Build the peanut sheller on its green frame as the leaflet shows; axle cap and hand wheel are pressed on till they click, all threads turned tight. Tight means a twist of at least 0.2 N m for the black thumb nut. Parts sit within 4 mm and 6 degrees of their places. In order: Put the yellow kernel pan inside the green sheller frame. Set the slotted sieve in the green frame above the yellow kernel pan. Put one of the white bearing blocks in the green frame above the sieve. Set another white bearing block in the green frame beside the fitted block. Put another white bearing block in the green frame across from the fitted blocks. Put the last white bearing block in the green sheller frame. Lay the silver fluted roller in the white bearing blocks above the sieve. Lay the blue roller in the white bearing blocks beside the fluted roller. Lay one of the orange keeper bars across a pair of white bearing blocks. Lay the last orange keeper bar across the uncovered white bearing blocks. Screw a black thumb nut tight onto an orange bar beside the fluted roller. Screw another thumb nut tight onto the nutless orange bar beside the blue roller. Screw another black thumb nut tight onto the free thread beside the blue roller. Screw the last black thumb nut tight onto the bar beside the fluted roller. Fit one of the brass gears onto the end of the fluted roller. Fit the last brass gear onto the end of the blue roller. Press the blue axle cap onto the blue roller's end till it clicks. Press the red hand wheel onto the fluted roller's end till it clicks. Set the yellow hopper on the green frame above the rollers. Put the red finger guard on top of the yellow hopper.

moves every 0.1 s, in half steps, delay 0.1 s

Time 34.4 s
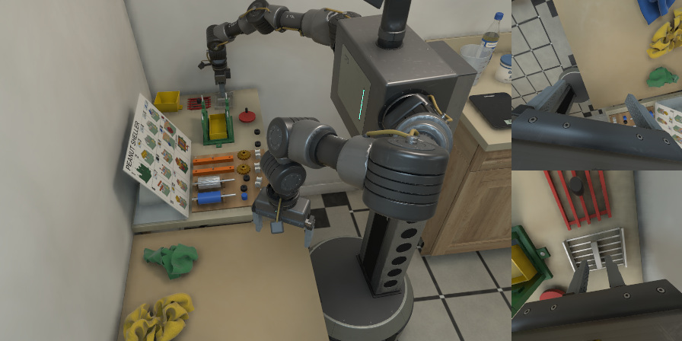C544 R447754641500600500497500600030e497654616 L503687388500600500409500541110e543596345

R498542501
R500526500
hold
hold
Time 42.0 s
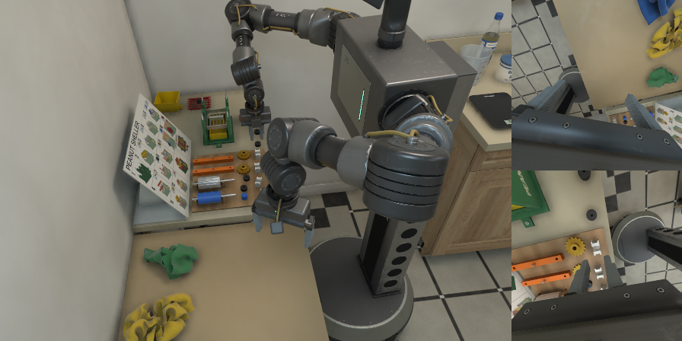C544 R486739540500600500600500509027e479642593 L503687388500600500409500541110e543596345

R501550502500500500500e507548503
R500526500
hold
hold
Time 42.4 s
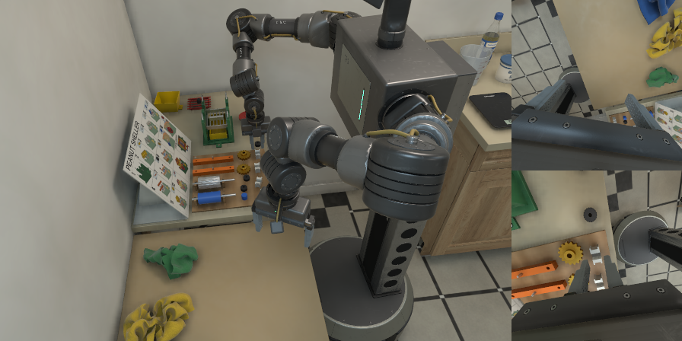C544 R486750540500600500600500509027e479652593 L503687388500600500409500541110e543596345

hold
R501514502
R500530500
R500540500
R498538501
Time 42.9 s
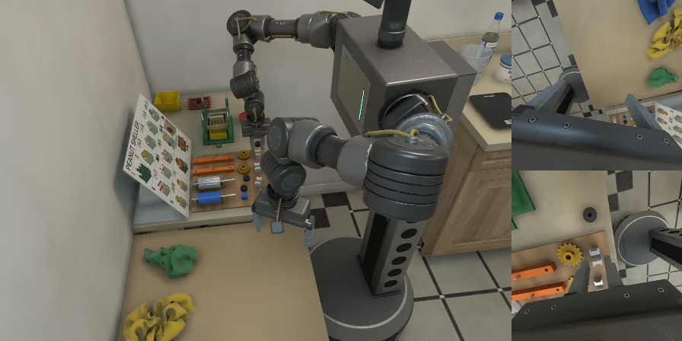C544 R486752540500600500600500509027e479654593 L503687388500600500409500541110e543596345

R499534503
R501526502
R502516499
hold
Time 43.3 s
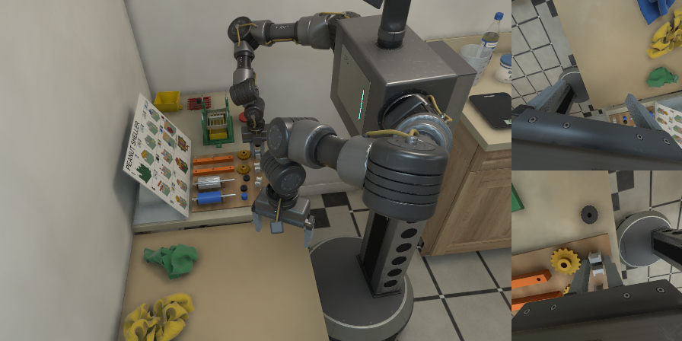C544 R486760541500600500600500509027e480659593 L503687388500600500409500541110e543596345

hold
hold
R500498500500500500473
hold
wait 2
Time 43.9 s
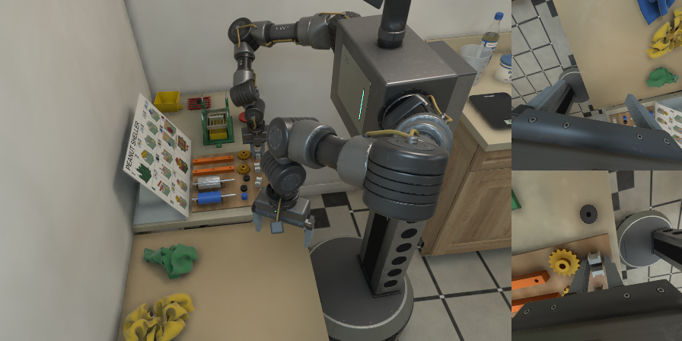C544 R486761540500600500600500509027e480660592 L503687388500600500409500541110e543596345

hold
hold
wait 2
R500474500
R500442500
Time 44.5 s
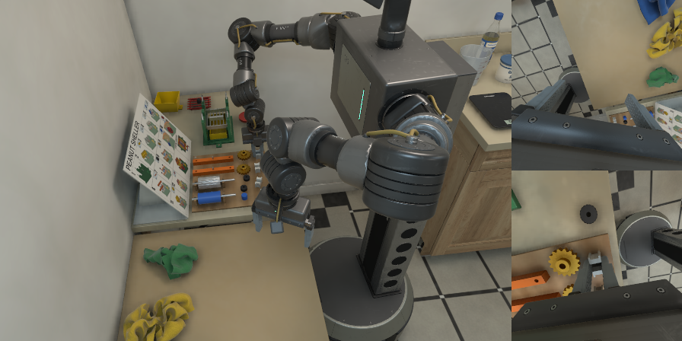C544 R486761540500600500600500509018e480660593 L503687388500600500409500541110e543596345

R500404500e492430507
R499382503e494410506
R491372508e501400518
R477372520500500500500e517394529
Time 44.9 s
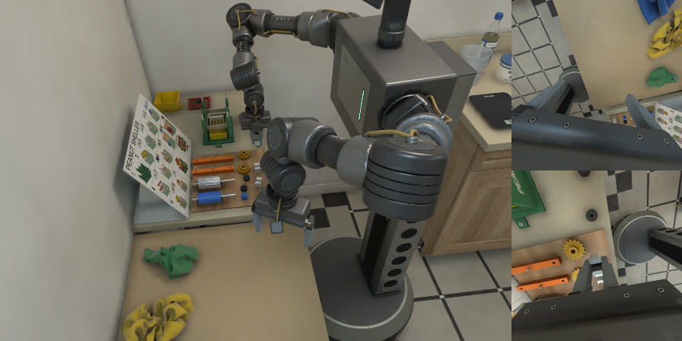C544 R486741541500600500600500509018e479648594 L503687388500600500409500541110e543597345

R451394547500500504500e536396549
R426424572499500510500e554428568
R406450588500500512500e560462574
R400472594500500512500e556490567
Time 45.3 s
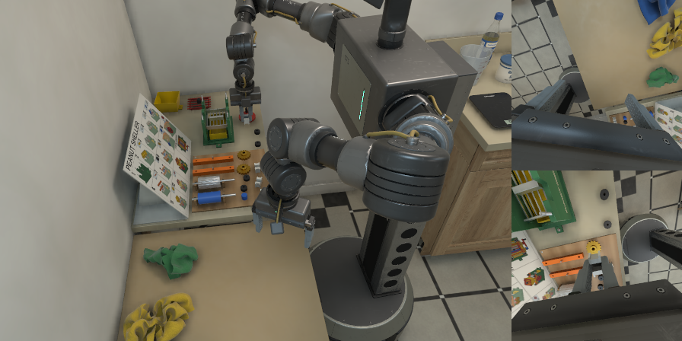C544 R475721551495600499600505509018e486629604 L503687387500600500409500541110e543596345

R398486595499500510500e546500550
R396492595500500512500
R396498595500500512500
R397502596500500512500
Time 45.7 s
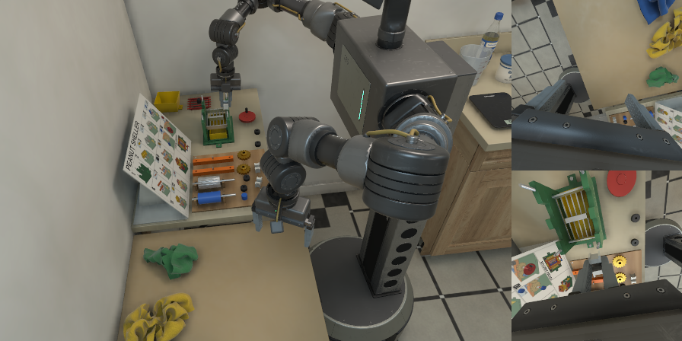C544 R454718570489599499599511509018e496628615 L503687388500600500409500541110e543597345

R400506594500500512500
R404514589500500512500
R426536567501500509500
R451554543502500508500
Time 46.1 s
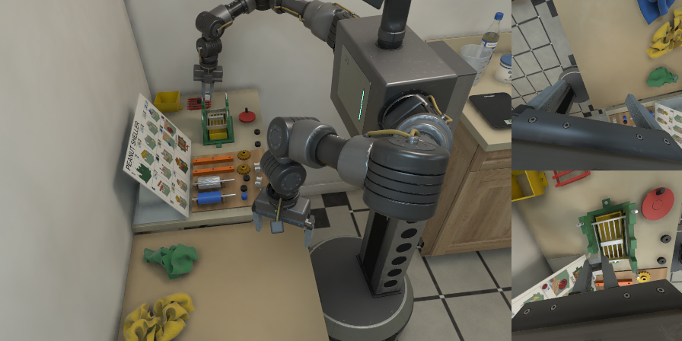C544 R435720588482598498598518509018e498631618 L503687388500600500409500541110e543597345

R478560518
R493550504
R500530500
R502512499
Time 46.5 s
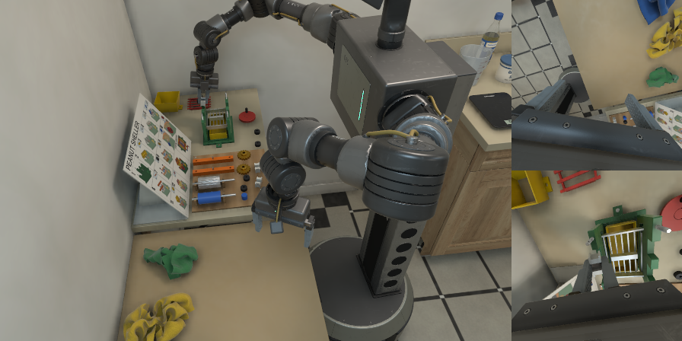C544 R431731592480598499598520509018e496637616 L503687388500600500409500541110e543597345

R502502499498500501500
hold
hold
R500506500
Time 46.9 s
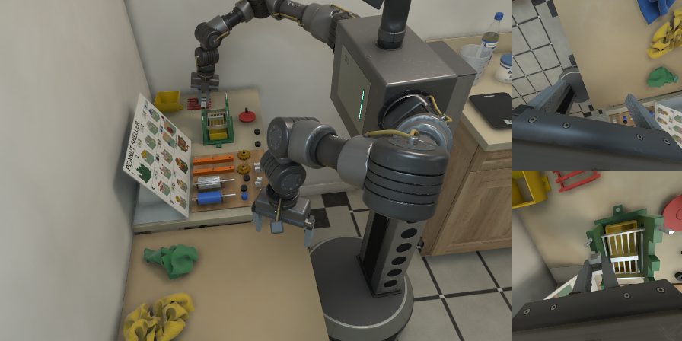C544 R431731592479598498597521509018e496638616 L503687388500600500409500541110e543597345

R500512500
R496512500
R490508499502500499500
R490508499502500492500
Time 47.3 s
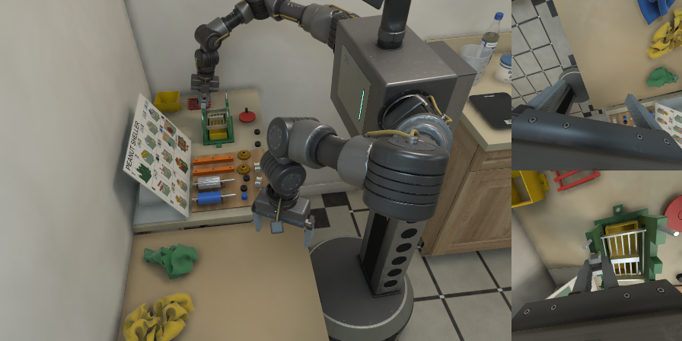C544 R430733592479598498597521509018e496638616 L503687388500600500409500541110e543597345

R495512499501500483500
R497516499503500477500
R499522498502500476500
R499522498502500480500
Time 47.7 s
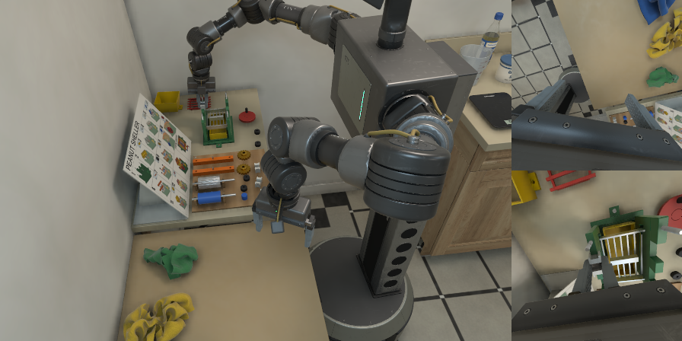C544 R430736592492600500599508509018e489639609 L503687388500600500409500541110e543597345

R500518500500500488500
R500510500
R500504500500500500500
hold
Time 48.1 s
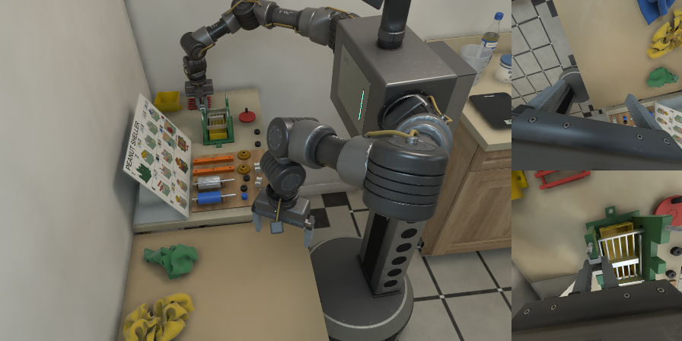C544 R430739592500600500600500509018e484642602 L503687388500600500409500541110e543597345

hold
hold
R500502500500500500511
hold
hold
